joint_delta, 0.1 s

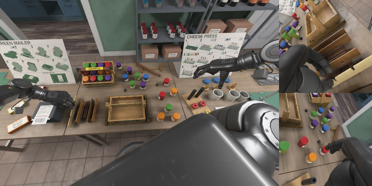R joints 104 131 -94 125 107 -70 -34, 198 -475 1072, 0 0 -100, 89 45 0, 96, tips 15 -12 123, 23 106 124, 6 106 125, -10 40 67, -21 39 60. L joints 87 32 -127 55 -22 67 66, 495 215 893, -2 -6 -100, 33 94 -7, 10, tips 15 -35 124, 24 -59 126, 6 -59 125, -10 -41 66, -22 -39 59. Torso joints 380. Base. Head -27 56. Camera 54 -34 1460, 50 -25 -83, -45 -89 0

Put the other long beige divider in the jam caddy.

Rt500500500i500500500m500500500r500500500l500500500 L491496502493501497496499t500500500i500500500m500500500r500500500l500500500 B500500500
